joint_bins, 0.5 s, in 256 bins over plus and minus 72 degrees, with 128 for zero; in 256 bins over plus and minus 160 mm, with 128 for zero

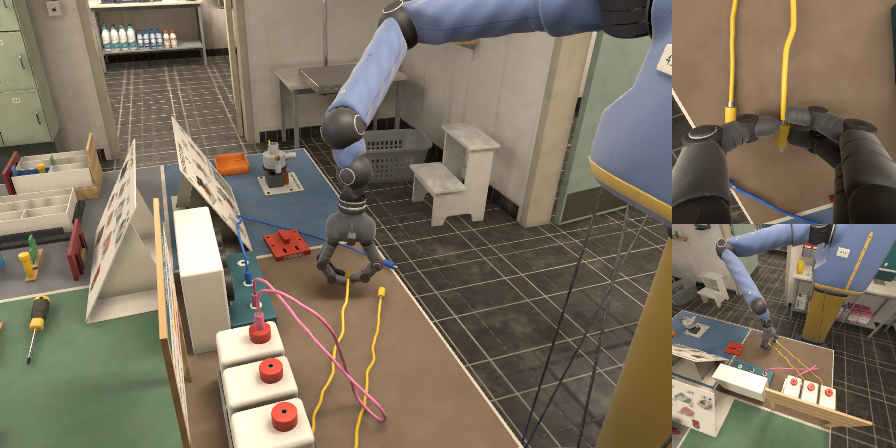R joints 65 65 -93 116 -63 -21 157, 582 -367 44, 8 10 -99, 93 -37 4, 6, tips 0 -16 158, 15 10 161, -15 15 160. Torso joints 875. Base. Camera 900 582 764, -25 -83 -49, -96 29 0

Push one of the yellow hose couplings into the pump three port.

118 151 134 139 173 126 111 0 128 132 125 128 126 127 128 125 126 128 128 128 128
